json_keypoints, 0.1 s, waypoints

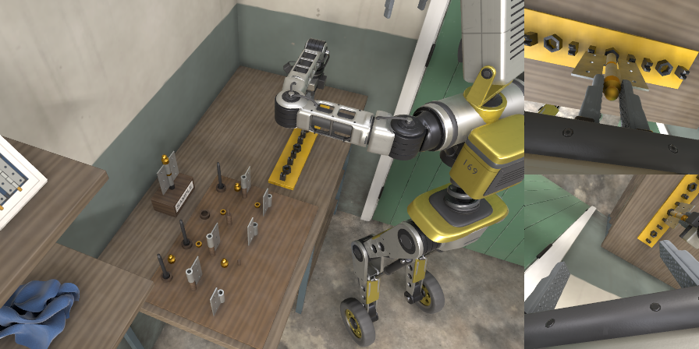R 404 -5 477, 0 0 -100, 0 100 0, 110. L 482 236 149, 1 0 -100, 70 -71 1, 20. Base. Camera -488 846 1082, 59 -26 -76, -40 -92 0
{"right": {"points": [403.7, -4.7, 597.1, 403.7, -69.7, 477.0, 403.7, 60.3, 477.1]}, "left": {"points": [481.4, 236.0, 269.1, 496.3, 221.5, 149.2, 468.2, 250.2, 149.0]}, "base": [0.0, 0.0, 0.000]}

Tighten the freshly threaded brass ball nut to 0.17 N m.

{"right": {"points": [403.6, -5.0, 596.5, 403.7, -70.0, 476.5, 403.7, 60.0, 476.6]}, "left": {"points": [482.3, 235.4, 269.9, 484.7, 225.8, 149.9, 479.6, 245.1, 149.9]}}
